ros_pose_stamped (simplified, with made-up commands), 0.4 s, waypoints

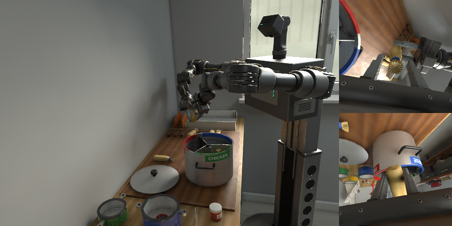R 451 -199 247, 0 70 -71, -100 0 0, 32. L 451 -135 308, 0 -71 -70, 0 -70 71, 54. Base. Camera 887 1012 709, -23 -92 -31, -96 26 -9
right_pose: {position: {x: 0.4506, y: -0.1988, z: 0.2467}, orientation: {x: -0.655, y: 0.654, z: 0.268, w: 0.269}}
right_gripper: {position: 0.0322}
left_pose: {position: {x: 0.4511, y: -0.1353, z: 0.3084}, orientation: {x: 0.923, y: -0.002, z: 0.001, w: 0.384}}
left_gripper: {position: 0.0535}
base: {forward: 0.0000, left: 0.0000, turn_left: 0.000}

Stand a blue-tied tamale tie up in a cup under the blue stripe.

right_pose: {position: {x: 0.4504, y: -0.1988, z: 0.2470}, orientation: {x: -0.655, y: 0.653, z: 0.268, w: 0.270}}
right_gripper: {position: 0.0284}
left_pose: {position: {x: 0.4508, y: -0.1581, z: 0.2867}, orientation: {x: 0.923, y: -0.002, z: 0.002, w: 0.385}}
